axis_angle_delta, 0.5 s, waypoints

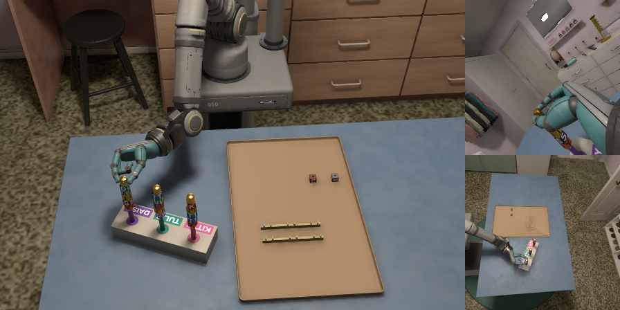R 605 -244 1017, 99 -13 -3, -13 -99 0, 3, tips 11 28 104, 13 51 105, 6 37 55. Base. Camera 1371 -81 1852, -70 5 -71, 8 100 0

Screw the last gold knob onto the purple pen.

position: -0.1 0.5 -0.2; rotation: 0.02 0.02 -1.00 32.6; gripper: 0.0; thumb: 0.5 1.0 -0.3; index: 0.1 -0.9 -0.3; middle: 0.0 0.1 -0.2
